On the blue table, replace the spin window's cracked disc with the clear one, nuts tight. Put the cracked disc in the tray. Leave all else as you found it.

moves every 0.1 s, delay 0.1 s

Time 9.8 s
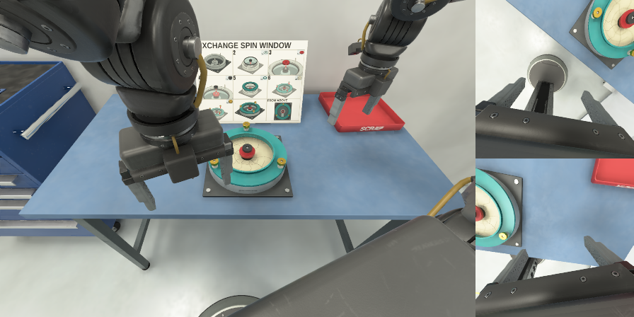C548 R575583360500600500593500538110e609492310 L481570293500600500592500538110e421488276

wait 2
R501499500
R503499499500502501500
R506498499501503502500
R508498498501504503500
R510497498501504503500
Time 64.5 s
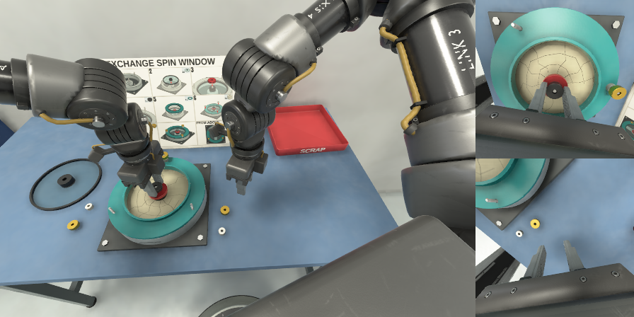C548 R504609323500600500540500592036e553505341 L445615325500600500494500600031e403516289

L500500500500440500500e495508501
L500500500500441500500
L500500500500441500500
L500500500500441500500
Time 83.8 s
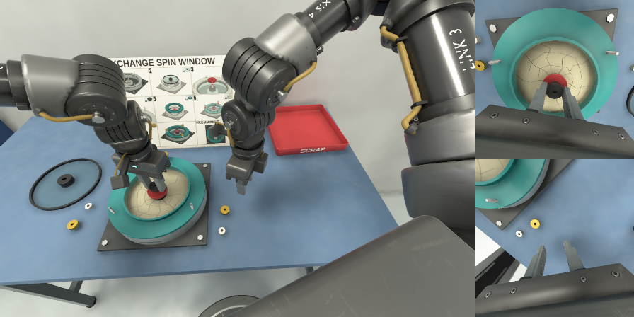C548 R504609323500600500540500592036e553505341 L445614325500600500400500505030e401520290

L500500500500440500500
L500500500500440500500
L500500500500440500500e499503501
L500500500500441500500e502497500
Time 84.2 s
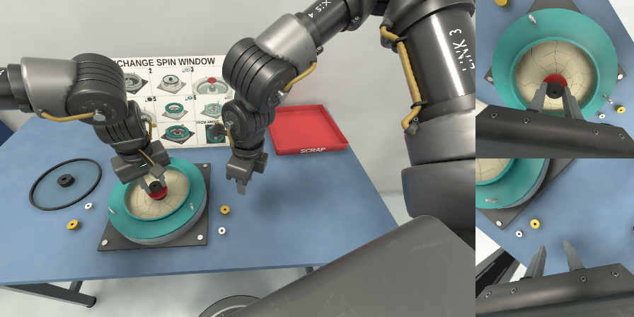C548 R504609323500600500540500592036e553505341 L445614325500600500430500429030e399523291

L500500500500440500500
L500500500500440500500e499501500
L500500500500440500500e500499500
L500500500500441500500
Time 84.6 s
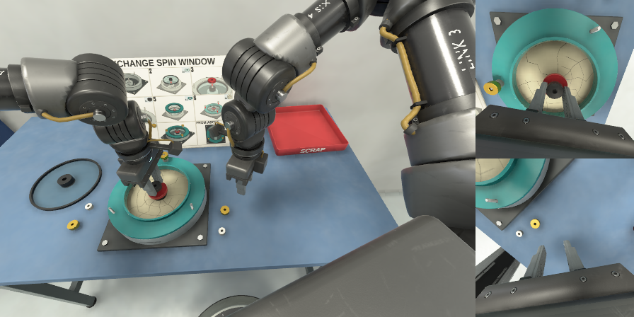C548 R504609323500600500540500592036e553505341 L445614325500600500506500400030e399523291

L501500500500440500500e500498499
L501499500500440499500e501497499
L500498500500440500500
L500497500500441500500e499498499
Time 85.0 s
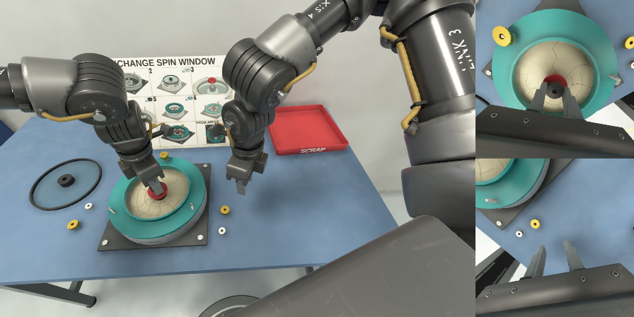C548 R504609323500600500540500592036e553505341 L445614325500600500578500438030e399523291

L500498500500444500500e501496499
L500498500500464500500
L500499499500485500500
hold
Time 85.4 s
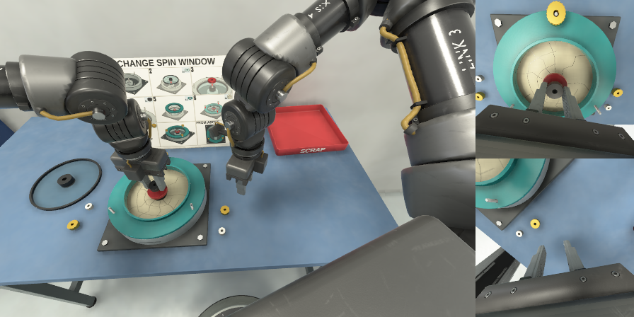C548 R504609323500600500540500592036e553505341 L445613325500600500599500486030e399522290

hold
hold
R494499503500502500500 L501492500
R486498507500504500500 L499485499
R474497512500507500500 L493478495500506500500
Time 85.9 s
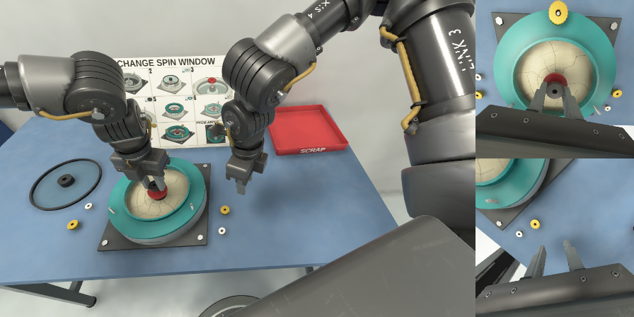C548 R503609324500600500542501591036e551505341 L445611325500600500599500486030e399521290

R464497517500510500500 L484476489500514500500
R456496521500512500500 L471478480500524499500
R452496524501513500500 L460485472500532499500e464482468
R450497525501514500500 L453494467500536500500
